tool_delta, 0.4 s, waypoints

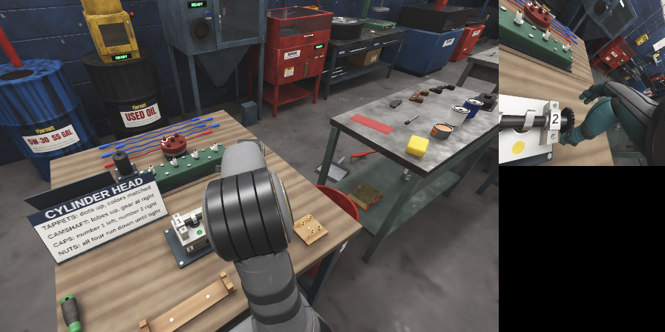R -6 537 557, 0 100 -1, 7 1 100, 69, tips 13 -2 105, 20 79 105, 5 80 105. Base. Camera 696, 0 65 76, 100 0 0

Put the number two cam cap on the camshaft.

R491506501499499441501t500500500i500500500m500501500 B500500500
